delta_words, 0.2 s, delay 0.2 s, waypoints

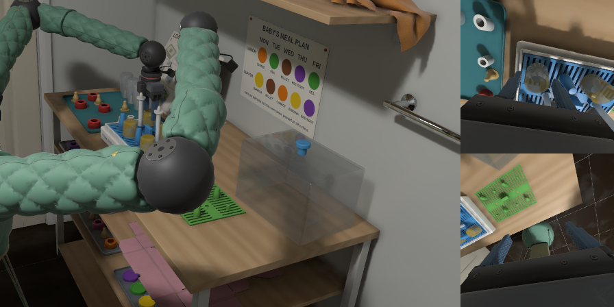R -43 485 1225, 0 100 0, 31 0 -95, 110. L -207 700 1762, 0 100 1, 52 1 -86, 61. Camera 798, 4 42 90, 99 -10 0

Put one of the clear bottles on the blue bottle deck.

R right 0 tipaway 0 L up 7 tipaway 0
